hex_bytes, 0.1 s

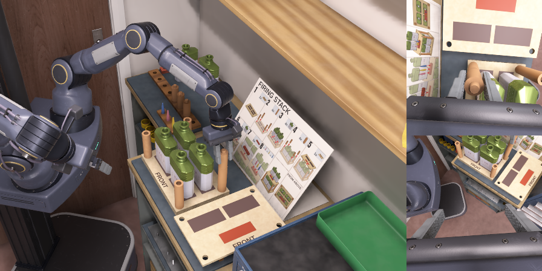R -275 861 847, 21 84 50, 93 0 -38, 110. L 80 1111 1120, 10 98 -19, -89 0 -46, 29. Base. Camera 1300, 1 67 74, 100 -1 0

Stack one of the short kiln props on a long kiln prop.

8008008008008008000008057FC802800800800A1D800800800
